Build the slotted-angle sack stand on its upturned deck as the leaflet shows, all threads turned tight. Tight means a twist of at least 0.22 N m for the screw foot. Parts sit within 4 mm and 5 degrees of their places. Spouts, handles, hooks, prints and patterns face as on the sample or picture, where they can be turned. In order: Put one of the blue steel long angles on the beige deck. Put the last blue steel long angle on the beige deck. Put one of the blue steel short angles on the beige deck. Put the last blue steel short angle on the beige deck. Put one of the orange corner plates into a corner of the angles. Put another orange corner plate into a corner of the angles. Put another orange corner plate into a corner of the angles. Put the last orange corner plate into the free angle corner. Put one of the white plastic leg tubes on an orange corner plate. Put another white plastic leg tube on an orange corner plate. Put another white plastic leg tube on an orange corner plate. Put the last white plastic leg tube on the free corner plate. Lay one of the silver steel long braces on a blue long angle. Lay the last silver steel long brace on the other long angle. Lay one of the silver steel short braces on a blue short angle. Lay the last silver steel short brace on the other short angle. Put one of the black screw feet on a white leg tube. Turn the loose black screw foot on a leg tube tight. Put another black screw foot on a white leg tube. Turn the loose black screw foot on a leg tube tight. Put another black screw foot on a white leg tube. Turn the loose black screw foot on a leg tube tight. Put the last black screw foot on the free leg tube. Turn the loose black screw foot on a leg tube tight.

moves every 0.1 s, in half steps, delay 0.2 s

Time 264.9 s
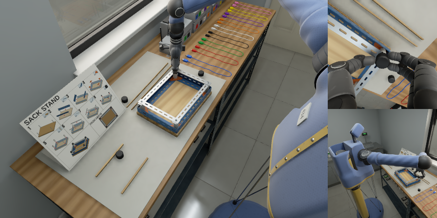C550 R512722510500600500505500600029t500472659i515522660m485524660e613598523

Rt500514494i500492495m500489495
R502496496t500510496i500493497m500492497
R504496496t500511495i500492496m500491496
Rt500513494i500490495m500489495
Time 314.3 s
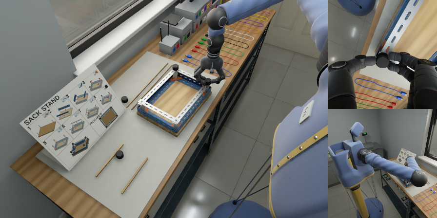C550 R555722479499600500403499522026t500475658i515522660m485524660e650611522

R500496500500540500500
R502496500500540498500
R502496500498536498500
R502496498498522500500
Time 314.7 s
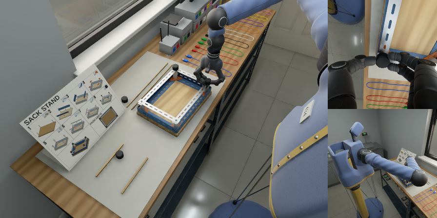C550 R555722479499600501413499550026t500475658i515522660m485524660e649611522

R502496498500510500500
hold
hold
R502496500500500498500t500514494i500489495m500486494
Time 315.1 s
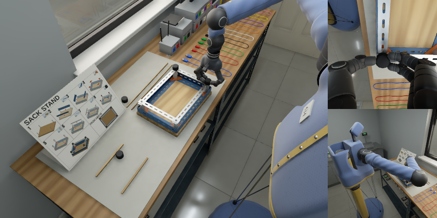C550 R555722478499600501421499562026t500475658i515522660m485524660e649611522

Rt500505498i500496498m500495498
Rt500499500i500501500m500501500
Rt500498500i500502500m500502500
Rt500497500i500503500m500504500
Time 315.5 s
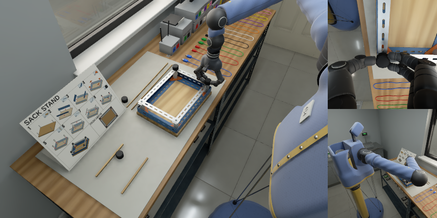C550 R555722479499600501421499561027t500474658i515522660m485524660e649611522

R500498498t500497500i500504500m500504500
hold
hold
Ri500502500
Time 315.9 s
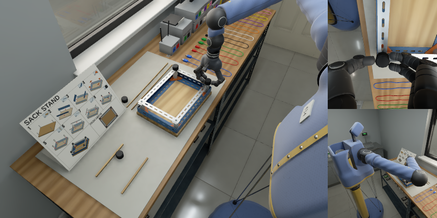C550 R555722479500600501421500562033t500471658i515525660m485527660e649611522

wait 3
R502494496t500498500i500502500m500502500
R500482496
R498470496500496500500
R489466487500486500500
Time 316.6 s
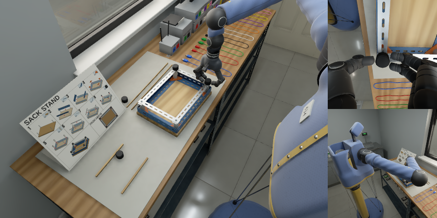C550 R555722479500600501421500562037t500469658i515529660m485529660e649611522

R477468477500472500500
R462480464500454498500
R449492453500440498500
R439500446502428498500
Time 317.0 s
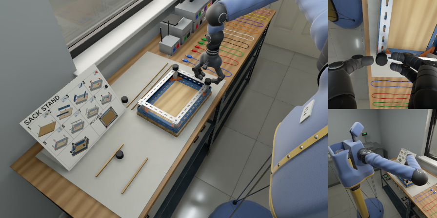C550 R552715476500600500415499552040t500468658i515530660m485531660e646610523

R435500442502422498500
R434500438500418498500
R434500438500418500500e400490494
R434502438500418500500e400488490
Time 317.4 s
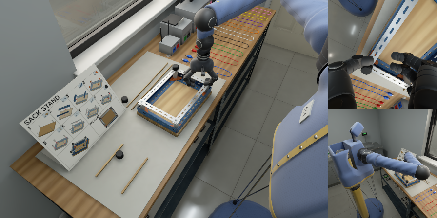C550 R540715466501600501400501503040t500468658i515530660m485531660e625613524

R432500438500418498500e401498486
R434502438500418498500e403504482
R433502440500418498500e407504479
R435500440500418498500e409504475
